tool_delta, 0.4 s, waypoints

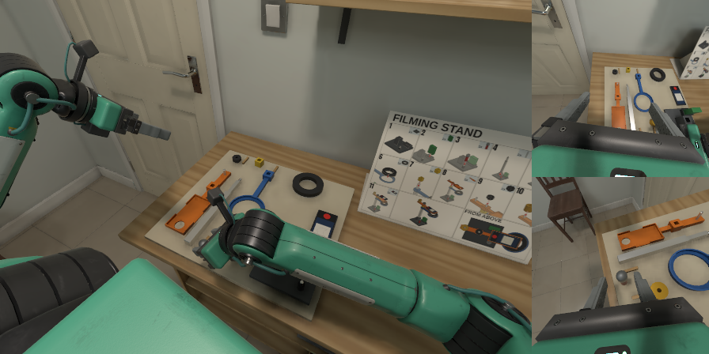R -134 505 329, -59 70 40, 56 0 83, 50. L -258 291 483, 46 67 58, 79 -1 -61, 110. Base. Head 34 42. Camera 599, 0 68 74, 100 0 0

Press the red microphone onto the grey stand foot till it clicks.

R498501508 L500500500 B500500500
